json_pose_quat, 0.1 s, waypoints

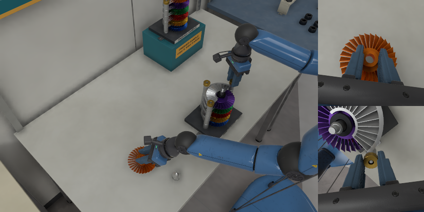R 493 -38 192, 0 0 -100, 88 -48 0, 26. L 568 411 77, 61 35 -71, 50 -87 0, 29. Base. Camera 179 725 1004, 43 -45 -78, -73 -68 -1
{"right": {"position": [0.493, -0.038, 0.192], "rotation": [0.001, -0.861, -0.508, 0.001], "gripper": 0.026}, "left": {"position": [0.568, 0.411, 0.077], "rotation": [0.097, -0.892, -0.240, -0.370], "gripper": 0.029}, "base": [0.000, 0.000, 0.000]}

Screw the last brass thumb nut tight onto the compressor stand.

{"right": {"position": [0.493, -0.038, 0.193], "rotation": [0.000, -0.921, -0.390, 0.001], "gripper": 0.000}, "left": {"rotation": [0.100, -0.893, -0.239, -0.368], "gripper": 0.000}}
